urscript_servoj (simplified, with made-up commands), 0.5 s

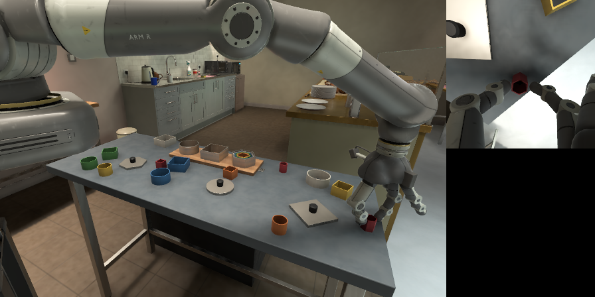R joints 39 80 13 40 -35 73 -25, 679 -423 892, 0 0 -100, 91 -41 0, 33, tips 0 -30 175, 30 121 160, 0 27 178, -30 124 157. Torso joints 907. Base. Camera 77 -549 1271, 59 71 -38, 77 -64 0
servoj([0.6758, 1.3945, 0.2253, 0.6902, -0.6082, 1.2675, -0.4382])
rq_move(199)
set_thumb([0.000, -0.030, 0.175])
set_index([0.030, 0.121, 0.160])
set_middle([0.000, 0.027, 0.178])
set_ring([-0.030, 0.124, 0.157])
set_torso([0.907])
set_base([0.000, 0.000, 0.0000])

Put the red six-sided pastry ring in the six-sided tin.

rq_move(236)
set_thumb([0.000, -0.025, 0.175])
set_index([0.030, 0.121, 0.159])
set_middle([0.000, 0.018, 0.177])
set_ring([-0.030, 0.121, 0.160])
set_base([0.000, 0.000, -0.0004])
